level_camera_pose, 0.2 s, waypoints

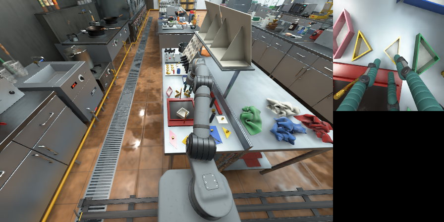R 189 619 782, -6 95 30, 62 -20 76, 42. Base. Camera 1511, 0 75 66, 100 0 0
R547655445494595530562480576042 B500500500

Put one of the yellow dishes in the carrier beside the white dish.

R547656446494595531563480575042
